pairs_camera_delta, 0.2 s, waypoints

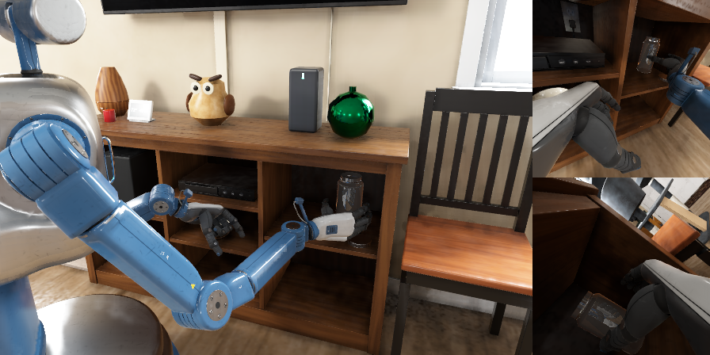R 297 103 1416, 38 -36 85, 92 13 -36, 130, tips 21 -9 177, 30 142 178, 6 142 178, -18 143 173, -40 142 148. L -128 224 1341, 58 81 -6, -50 30 -81, 79, tips 21 2 176, 22 -134 178, 9 -62 106, -14 -57 94, -31 -56 85. Camera 1130, -1 -94 -34

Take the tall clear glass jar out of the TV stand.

R: position x=+1 y=-3 z=+5 rotation rx=-0.5 ry=+0.0 rz=+0.0 grip=-1 thumb thumb_x=+0 thumb_y=+1 thumb_z=+0 index index_x=+0 index_y=-1 index_z=+0 middle middle_x=+0 middle_y=+0 middle_z=+0 ring ring_x=+0 ring_y=-3 ring_z=+0 little little_x=+1 little_y=+0 little_z=+0 | L: position x=+0 y=+0 z=+0 grip=+1 thumb thumb_x=-1 thumb_y=+1 thumb_z=+0 index index_x=-1 index_y=+0 index_z=+0 middle middle_x=+0 middle_y=+0 middle_z=+0 ring ring_x=-1 ring_y=+0 ring_z=+0 little little_x=+0 little_y=+0 little_z=+0
